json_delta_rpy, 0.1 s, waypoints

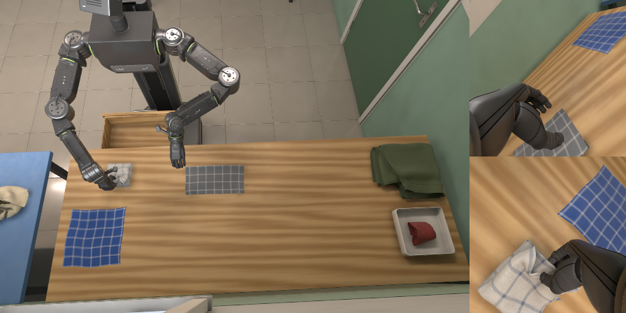R 581 -130 832, -63 0 -78, 78 0 -63, 0, tips 13 37 102, 18 48 105, 4 47 104, -11 44 102, -23 45 92. L 546 195 956, 0 0 -100, -100 5 0, 44, tips 13 -11 104, 18 -68 105, 3 -67 105, -10 -68 102, -23 -69 92. Base. Camera 1063 432 2217, -38 2 -92, 5 100 0

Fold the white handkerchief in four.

{"right": {"position": {"x": 8.4, "y": -0.1, "z": -16.8}, "rotation": {"roll": -0.1, "pitch": -0.3, "yaw": 0.0}, "thumb": {"thumb_x": 0.6, "thumb_y": 6.5, "thumb_z": -2.5}, "index": {"index_x": -0.4, "index_y": -7.2, "index_z": -2.7}, "middle": {"middle_x": 0.1, "middle_y": -0.9, "middle_z": -0.3}, "ring": {"ring_x": 0.0, "ring_y": 1.4, "ring_z": 0.0}, "little": {"little_x": -0.4, "little_y": 0.5, "little_z": 0.0}}, "left": {"position": {"x": 0.3, "y": -0.4, "z": -0.4}, "thumb": {"thumb_x": 0.1, "thumb_y": 0.2, "thumb_z": 0.0}, "index": {"index_x": 0.0, "index_y": -0.2, "index_z": 0.0}, "middle": {"middle_x": 0.0, "middle_y": 0.4, "middle_z": 0.0}, "ring": {"ring_x": 0.0, "ring_y": -0.3, "ring_z": 0.0}, "little": {"little_x": 0.1, "little_y": 0.7, "little_z": -0.1}}, "base": {"forward": -0.2, "left": 0.0, "turn_left": 0.0}}
